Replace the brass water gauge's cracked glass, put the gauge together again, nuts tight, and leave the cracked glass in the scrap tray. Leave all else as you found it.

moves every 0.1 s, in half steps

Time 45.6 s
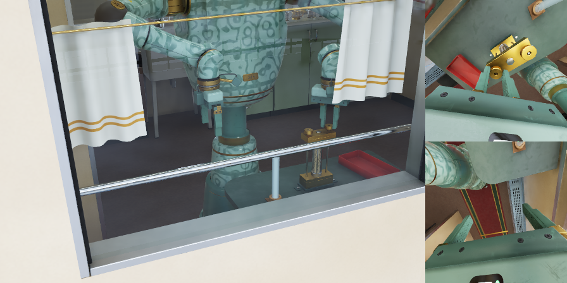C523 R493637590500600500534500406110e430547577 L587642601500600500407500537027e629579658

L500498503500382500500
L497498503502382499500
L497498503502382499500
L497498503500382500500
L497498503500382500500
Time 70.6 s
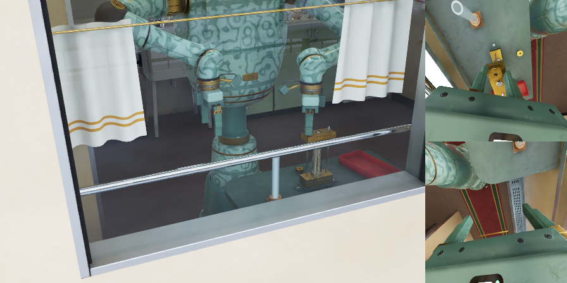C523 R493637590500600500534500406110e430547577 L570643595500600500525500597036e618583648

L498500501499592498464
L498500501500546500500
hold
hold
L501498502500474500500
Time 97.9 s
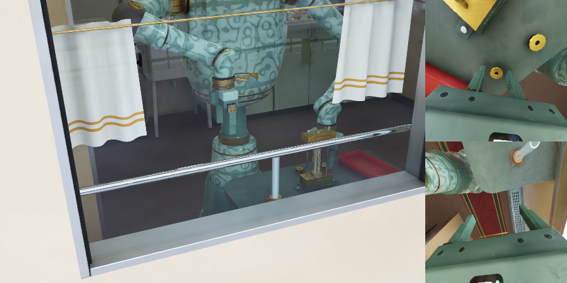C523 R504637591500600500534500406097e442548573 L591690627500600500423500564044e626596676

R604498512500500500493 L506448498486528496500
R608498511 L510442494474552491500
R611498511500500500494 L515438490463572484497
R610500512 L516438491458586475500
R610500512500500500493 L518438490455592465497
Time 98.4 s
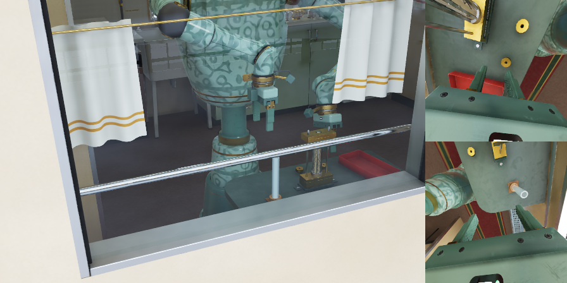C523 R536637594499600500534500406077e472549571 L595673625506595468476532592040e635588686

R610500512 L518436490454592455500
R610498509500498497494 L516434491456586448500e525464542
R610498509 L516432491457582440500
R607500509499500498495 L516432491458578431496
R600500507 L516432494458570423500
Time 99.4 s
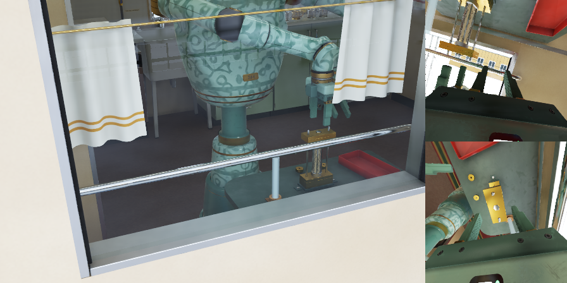C523 R578637598500600500534500406065e510557589 L603641622513537408599506516036e643576703

L503486500492508481500
hold
hold
hold
L497500500
hold
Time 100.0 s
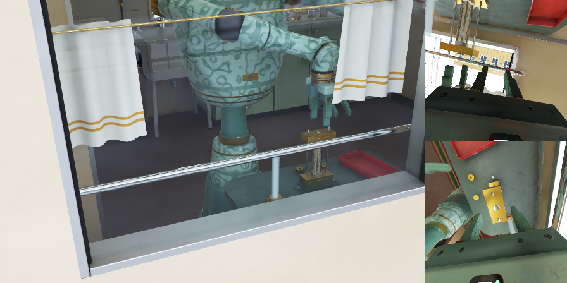C523 R578637598500600500534500406063e510557590 L603640622513534407599501514036e643576703

hold
hold
R500504500
R500510500
R498520501
R497528500499500498500
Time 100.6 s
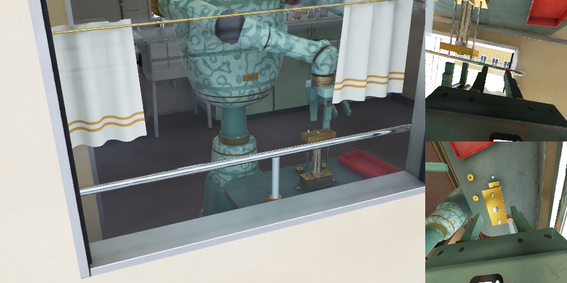C523 R578640598500600500534500406063e510559590 L603640622513534407599501514036e643576703

R499536498
R499540498
R498538501
R498534501
R500524500
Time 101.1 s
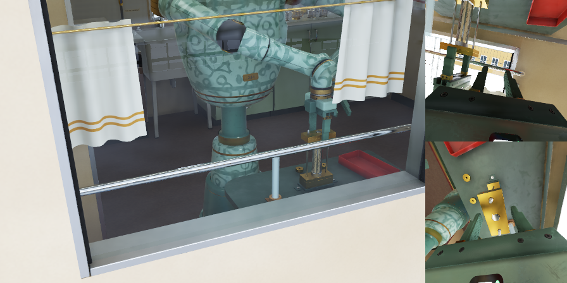C523 R578650598500600500534500406063e511566593 L603640622513534407599501514036e643576703

R500514500
hold
hold
R500498500500500500460
R500500500500500500460
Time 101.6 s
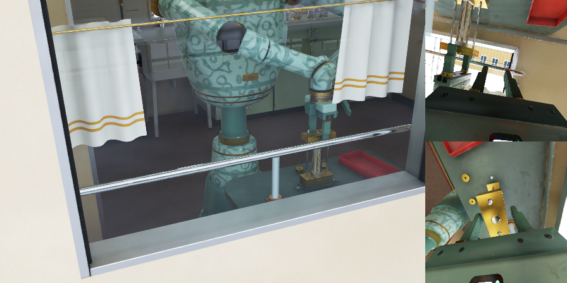C523 R578652598500600500534500406049e511567593 L603640622513534407599501514036e643576703

R498500501500500500460
R499500498500500500490
R500500500500500500490
R500500500500500500490
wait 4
R500496500
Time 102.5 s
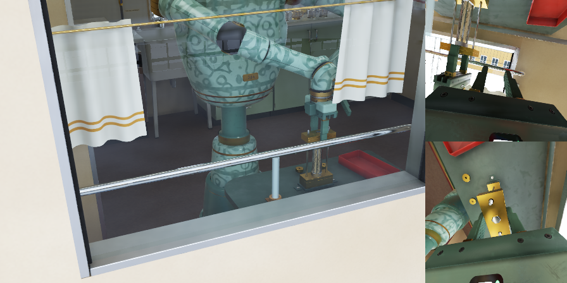C523 R578652598500600500535500406044e511567593 L603640622513534407599501514036e643576703

R500490500
R500478500
R500466500
R498458501e497466487
R497452500
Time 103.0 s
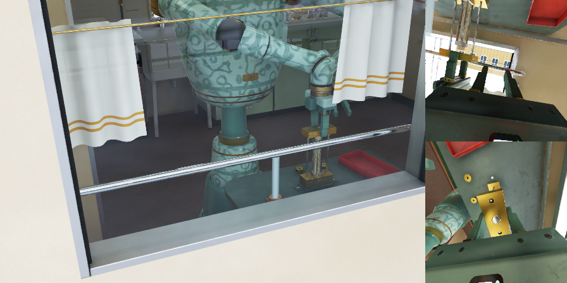C523 R578646598500600500535500406044e510563592 L603640622513534407599501514036e643576703

R493452501 L490500495
R486458502 L478500490e495514478
R465468506 L459498480e490526467
R440482506 L443496470e482538457
R417504510500500500500 L431498462e473548449
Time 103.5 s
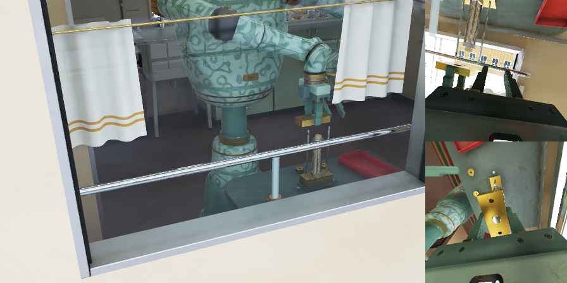C523 R571638599500600500535500406044e504556585 L596640617513534407599501514036e641581697

R407526511 L425498458e466552447
R407548511 L428500461e463550450
R411564512 L435500466e463544456
R417572513 L455498475e470530468
R419576513 L473498486e480518480
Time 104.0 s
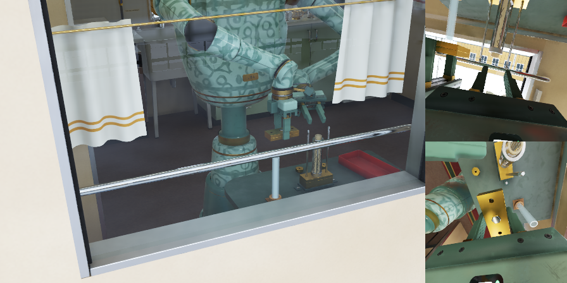C523 R547652602500600500535500406044e488561577 L579640607513534407599500514036e632592685

R421576512 L485498494500500500500
R418576512500502500500
R417576510
R420574510
R425570511e443552514
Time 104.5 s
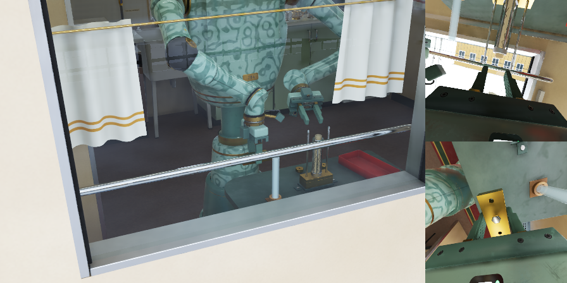C523 R525674604501600500534500406044e473575578 L577640607513534407599500514036e631594684

R434562509e442554518 L501500502
R451544507
R470524505
R486508502
hold
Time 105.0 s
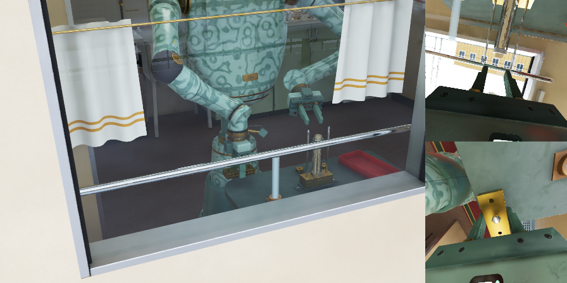C523 R514686606500600500534500406044e464584581 L577640607513534407599500514036e631593684

hold
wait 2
L500502497
L501506492
L501510486
L503516482
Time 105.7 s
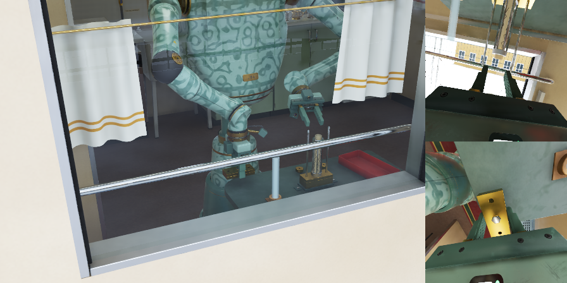C523 R514686606500600500534500406044e464583581 L577641605513534407599500514036e630594683

L505520475
L506520474500498500500
L505520475
L503518479
L501512483
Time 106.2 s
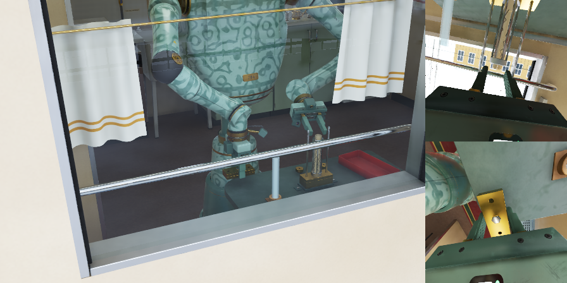C523 R514686606500600500534500406044e464583581 L578647598514534407599500515036e628595679

L501508489
hold
hold
L500498503502500499482
hold
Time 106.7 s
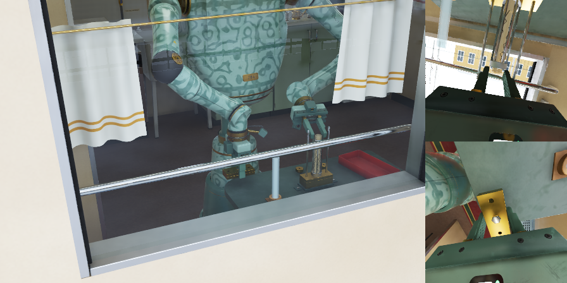C523 R514686606500600500534500406044e464583581 L579648597514535407599500515021e627596678

hold
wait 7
L500494503
L500490503
L500478500
L500464500
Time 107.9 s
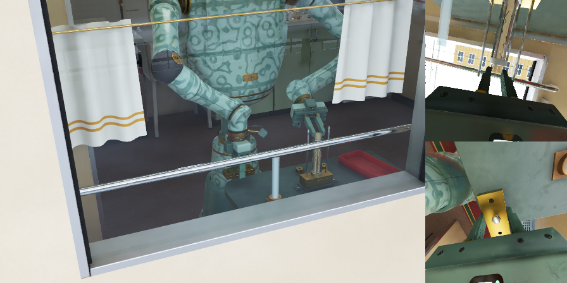C523 R514686606500600500534500406044e464583581 L579645597514535407599500515021e628595678

L500450500e514480498
L500442500e517476499
L500436500e518478500
L500434500e517480501
L500432500e516480500
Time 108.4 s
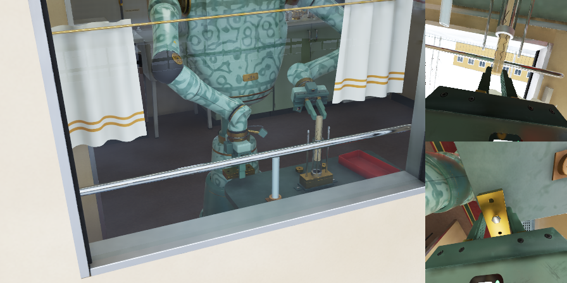C523 R514686606500600500534500406044e464583581 L579630597514535407599500515021e632589678

L500434500e513480500
L500434500e513480500
L501434502e512480498
L504436502498498504500e512480498
L511446501499496511500
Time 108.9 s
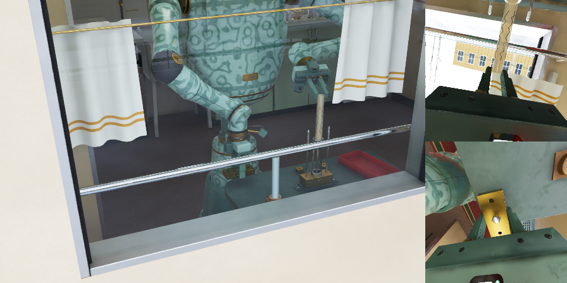C523 R514686606500600500534500406044e464583581 L579613597514535407599501515021e636584678

L531468503503488529500
L550492507506478550500
L573520512507466570500
L588540515510456583500
L597548515511448588500
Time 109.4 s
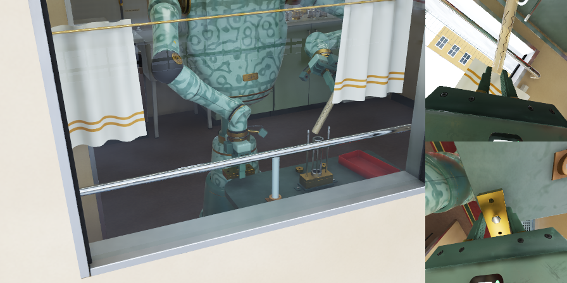C523 R514686606500600500534500406044e464583581 L594613599514548413579547539021e642576690

L596550518511442588500
L585554523511438585500
L571562529512432582500e506482532
L549576537511428578500
L529588544511426575500
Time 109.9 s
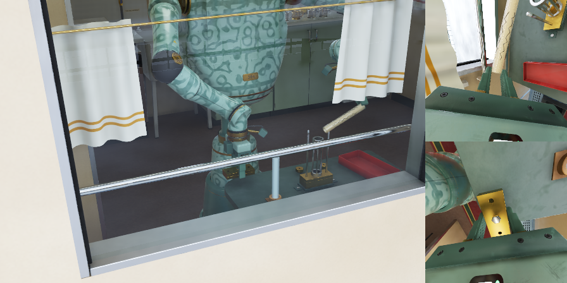C523 R514686606500600500534500406044e464583581 L614627604516566427503574567021e644572702

L514594548511422572500
L508596553511418569500
L507596554509414563500
L505596553509412558500
L505596556510410555500
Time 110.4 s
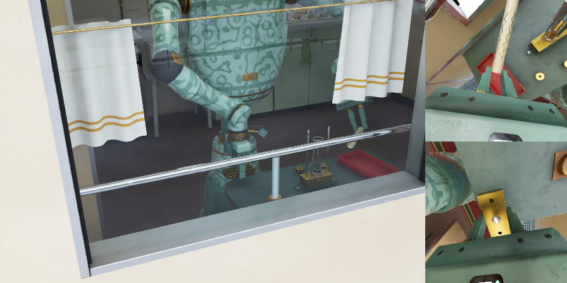C523 R514686606500600500534500406044e464583581 L618656618516584448413537533021e640581706

L504594554509408550500e478538505
L506588550509410542500
L505580546508418535500
L503558534505440525500
L501536523504462515500
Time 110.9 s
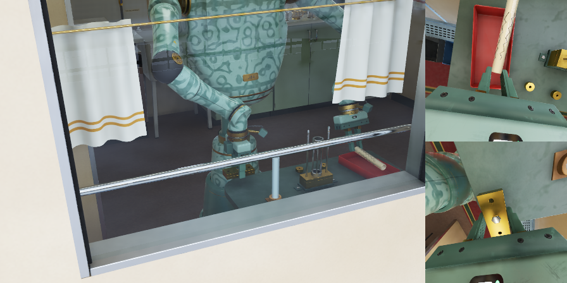C523 R514686606500600500534500406044e464583581 L620678630516593467407502462021e633591707

L499514511502482506500
L500502503
hold
hold
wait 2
L502502506
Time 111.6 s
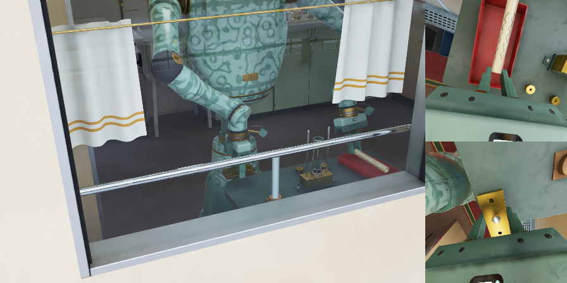C523 R514686606500600500534500406044e464583581 L620680631516594469411500455021e632592707

L503506510498498501500
L504516515
L504526515500498500500
L502534512500498500500
L501536507
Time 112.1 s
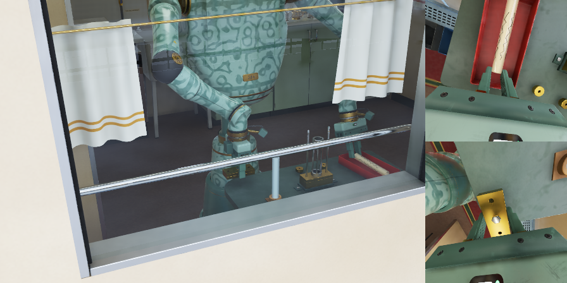C523 R514686606500600500534500406044e464583581 L621687634515594469411499453021e631594708

L500530503
L500522503
L498514501
L497512503
hold
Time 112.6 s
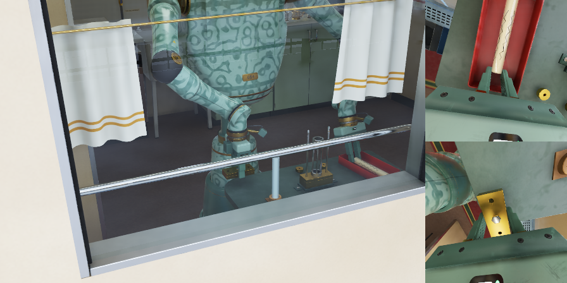C523 R513686606500600500534500406044e464583581 L621690634516593468411500454021e629596707

hold
L497512503503500503515
hold
hold
hold
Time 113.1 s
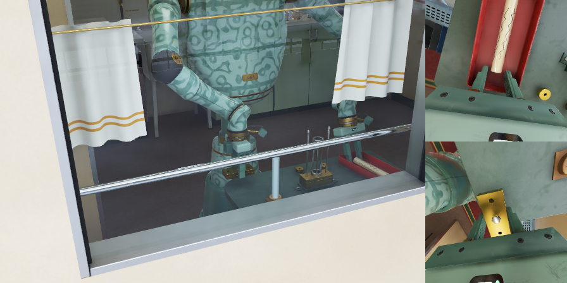C523 R514686606500600500534500406044e464583581 L621690635516594469411500454036e629596707

L501506502
L501500502
L500488500
L499468498500500500500
L492450494
L473446486
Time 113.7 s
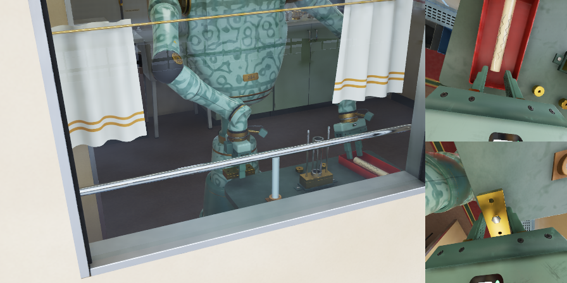C523 R514686606500600500534500406044e464583581 L620685634515594469411499454036e631594708

L454448473502502499500
L430454460e489518468
L415458452503502500500
L405462447503504500500
L404462445503504500500
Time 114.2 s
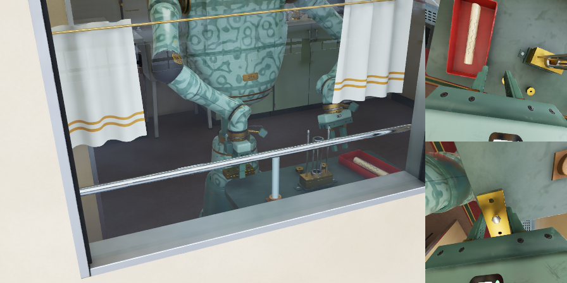C523 R514686606500600500534500406044e464583581 L601673624515594471410501456036e627600700

L405462447
L405462449501504502500
L404462448503504500500e444534427
L405464447503504500500
L407464443504506499500
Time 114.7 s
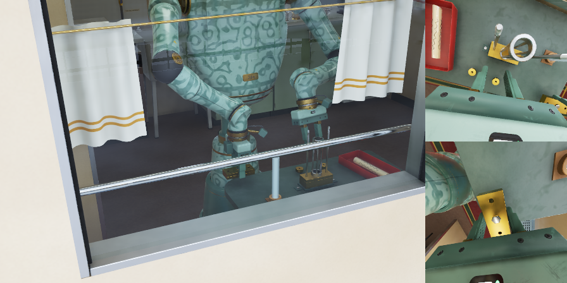C523 R514686606500600500534500406044e464583581 L576663610514595472409501459036e612610682

L408462441508510501500
L417462436513520502500
L425464427518530503500
L433466421522538505500
L436466418525542505500
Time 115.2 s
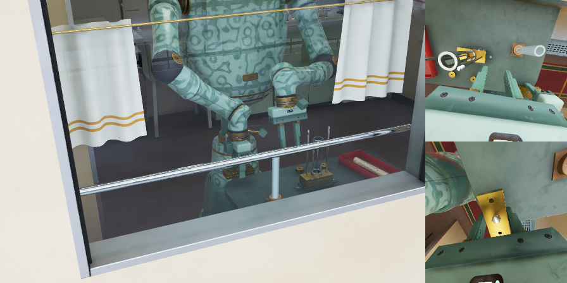C523 R514686606500600500534500406044e464583581 L554654591508598484402505479036e593608657

L441466424525542508500
L446468433521538509500
L462476451514528507500
L477486470508516506500
L490494485503508503500
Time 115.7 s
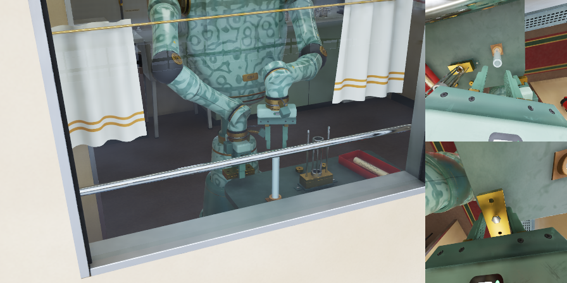C523 R514686606500600500534500406044e464583581 L542647576501600500400501508036e578595638

hold
hold
hold
hold
L501504502
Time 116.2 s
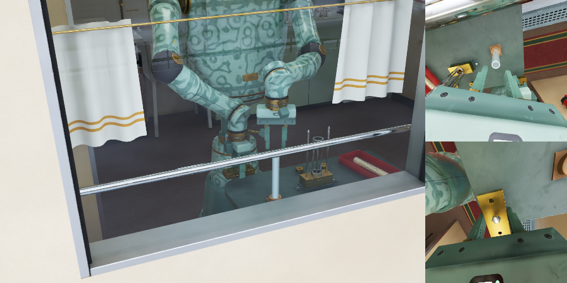C523 R514686606500600500534500406044e464583581 L542647574500600500401500510036e577594637

L500510500
L502520499
L500528497
L500534497
L502532499
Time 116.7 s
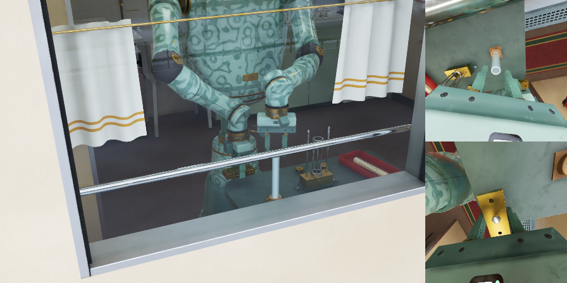C523 R514686606500600500534500406044e464583581 L542654573500600500401500510036e576595638

L502524499
L500514500
hold
hold
L500500500500498500480
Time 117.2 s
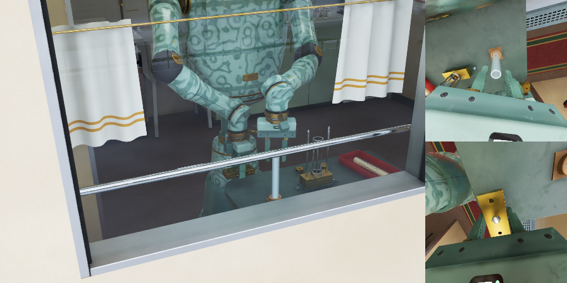C523 R514686606500600500534500406044e464583581 L542656573500600500401500510036e575595638

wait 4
L501498502500500500494
hold
hold
hold
L498492501
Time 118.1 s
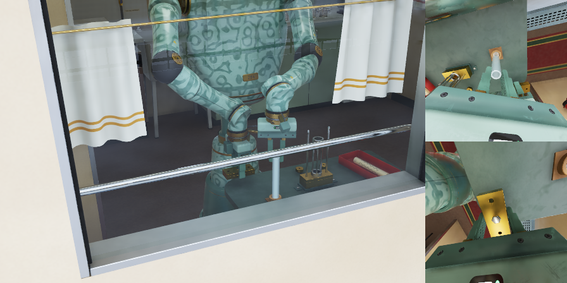C523 R514686606500600500534500406044e464583581 L542657573500600500400500509021e574595638

L498482501
L501466502
L505452503
L513436510500502500500e531496500
L524424519500504500500e544496502
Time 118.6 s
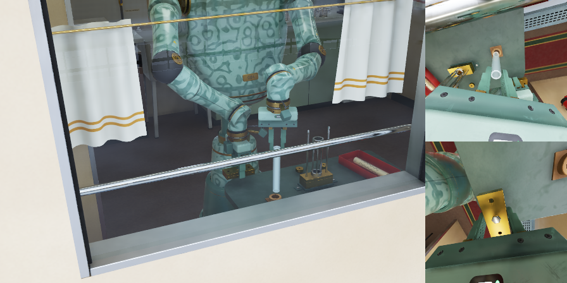C523 R514686606500600500534500406044e464583581 L543646574500600500400500510021e578594637

L536412530e556494508
L547406537501504502500e568486506
L551400538501506502500e584462497
L552400540502506499500e597434491
L553402541502506499500e599420493
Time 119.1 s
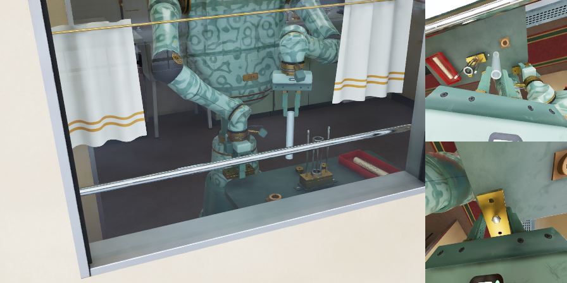C523 R514686606500600500534500406044e464583581 L555621583500600499401500515021e599587638

L556406542503506500500e597410500
L561422538503508500500e584420510
L564440530503508500500e566444520
L555466519503506500500
L540484510502504499500
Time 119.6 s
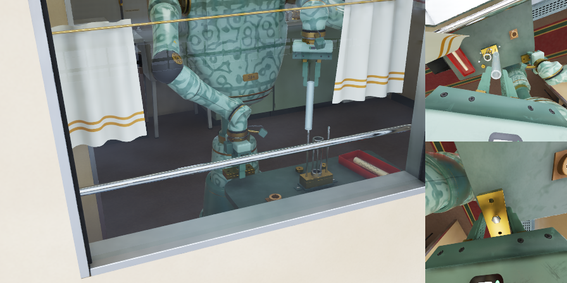C523 R514686606500600500534500406044e464583581 L570604592499600500402499521021e618571641

L521494503
L507498502500500500500
hold
hold
L501504504
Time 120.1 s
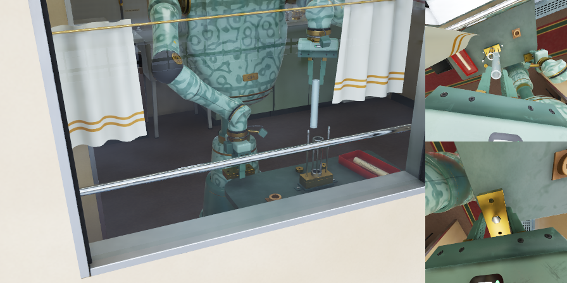C523 R514686606500600500534500406044e464583581 L573603592500600500402500522021e620570642

L506510508
L513520515
L517526520502500499500
L517532523
L515532521
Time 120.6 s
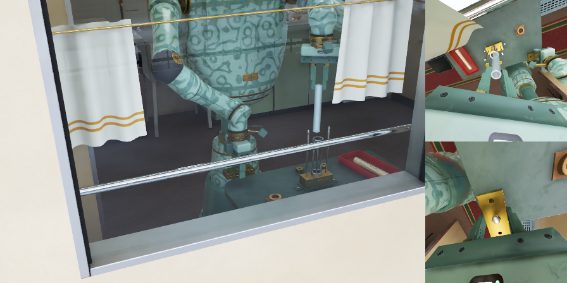C523 R514686606500600500534500406044e464583581 L576609596500600501402500522021e623574647

L513530515502500499500
L506524508e496526514
L501520504e492524509
L500516503
L500512503
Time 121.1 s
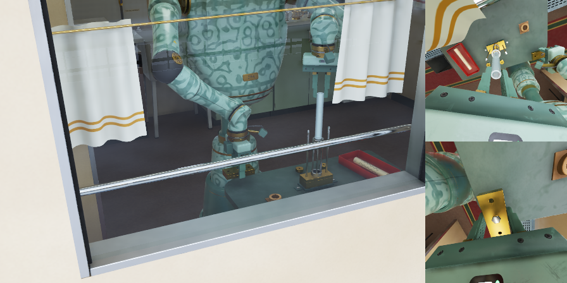C523 R514686606500600500534500406044e464583581 L578616598501600502402500522021e622580650

L498506501
L498502501
hold
hold
L500506500
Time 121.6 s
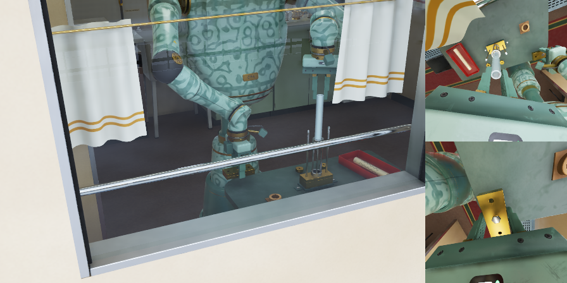C523 R514686606500600500534500406044e464583581 L578617598501600501402500522021e622581651

L500516500
L500530503
L500542503
L500554503
L498560501e474550522
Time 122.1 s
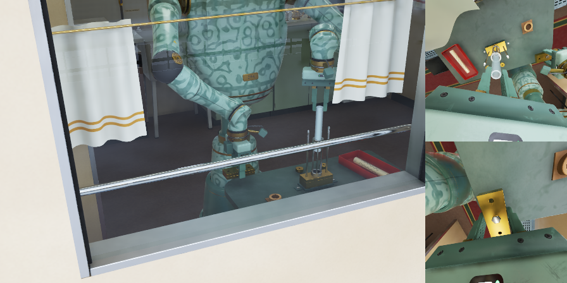C523 R514686606500600500534500406044e464583581 L578628598501600502402500522021e619588654

L500564503e471552525
L500562503500500500500
L500556503
L500550503
L498536501
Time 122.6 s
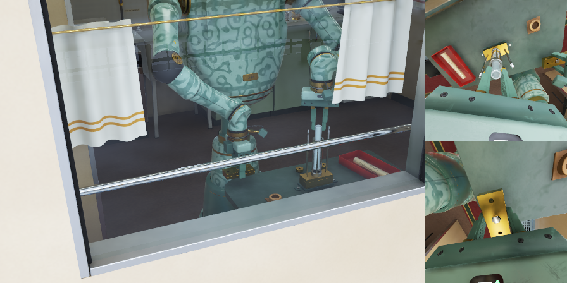C523 R514686606500600500534500406044e464583581 L578643598501600502402500522021e613599659

L498520501
L498508501
hold
hold
hold
L502500499
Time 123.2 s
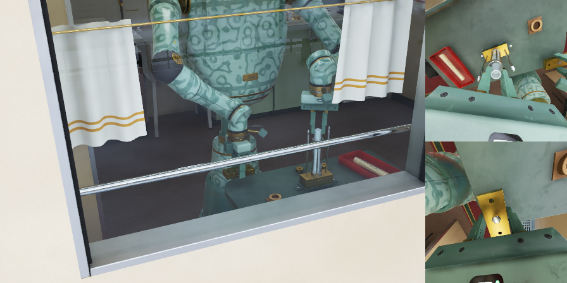C523 R514686606500600500534500406044e464583581 L578645598501600501402500522021e612600660

L503504497
L502506499
L500508500
L500510503
L500512503
